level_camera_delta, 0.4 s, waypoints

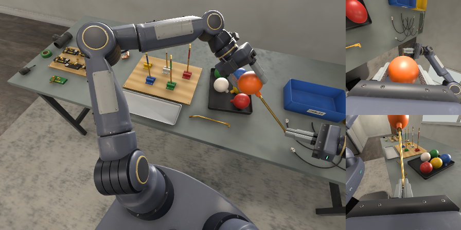R 408 525 256, -73 42 53, 59 0 81, 3. L 254 401 371, 66 57 -49, 49 -82 -29, 73. Camera 690, 0 85 53, 100 0 0

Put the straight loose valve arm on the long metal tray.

R500500500500500500497 L500499500490492507510
